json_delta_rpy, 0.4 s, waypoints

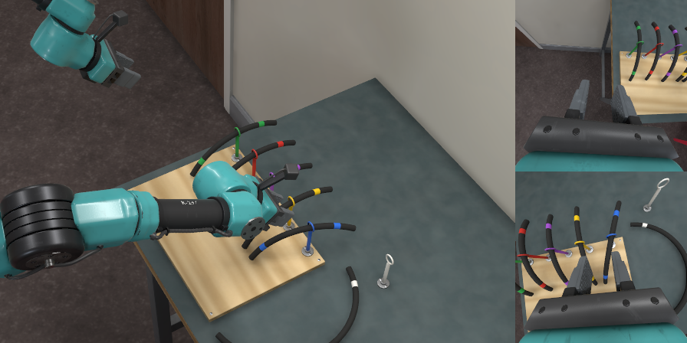R 823 -127 971, 66 15 -74, 23 -97 0, 34. L 592 251 1041, 70 10 -71, 14 -99 0, 38. Camera 480 -1092 2328, 19 61 -77, 97 -26 3

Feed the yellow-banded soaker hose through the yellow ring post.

{"right": {"position": {"x": -28.8, "y": -87.2, "z": 17.5}, "rotation": {"roll": 0.4, "pitch": -1.0, "yaw": -7.0}, "grip": 0.89}, "left": {"position": {"x": -0.1, "y": -0.3, "z": 0.1}}}
